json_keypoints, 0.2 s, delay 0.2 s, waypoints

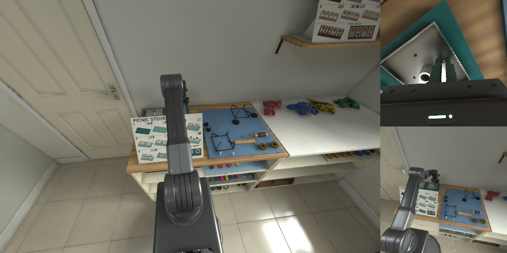R 780 -37 71, 0 0 -100, -38 -92 0, 7. Base. Head -6 46. Camera -86 -9 759, 69 -7 -72, -11 -99 0
{"arm": {"points": [780.2, -36.8, 190.6, 785.5, -24.2, 70.6, 775.0, -49.6, 70.6]}, "base": [0.0, 0.0, 0.000], "head": [-0.108, 0.802]}

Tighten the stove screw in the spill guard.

{"arm": {"points": [780.4, -36.4, 189.8, 789.9, -33.1, 69.7, 770.8, -40.0, 69.8]}, "base": [0.0, -0.3, 0.000]}
